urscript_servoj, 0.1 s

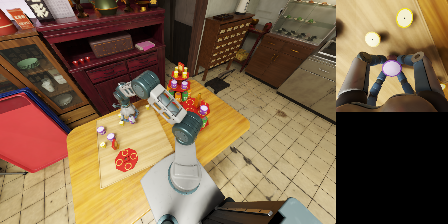R joints 35 -60 49 84 0 46 112, 608 100 801, 0 0 -100, 7 -100 0, 45, tips 0 -32 157, 32 0 157, 0 32 157, -32 0 157. Torso joints 579. Base. Camera 5 124 1545, 54 -32 -78, -51 -86 0
servoj([0.6090, -1.0503, 0.8614, 1.4687, -0.0017, 0.8086, 1.9462])
rq_move(183)
set_thumb([0.000, -0.032, 0.157])
set_index([0.032, 0.000, 0.157])
set_middle([0.000, 0.032, 0.157])
set_ring([-0.032, 0.000, 0.157])
set_torso([0.579])
set_base([0.000, 0.000, 0.0000])

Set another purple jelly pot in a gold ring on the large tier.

servoj([0.6093, -1.0509, 0.8493, 1.4713, -0.0016, 0.8177, 1.9464])
rq_move(206)
set_thumb([0.000, -0.025, 0.154])
set_index([0.020, 0.000, 0.153])
set_middle([0.000, 0.020, 0.152])
set_ring([-0.020, 0.000, 0.152])
set_base([0.000, 0.000, -0.0002])
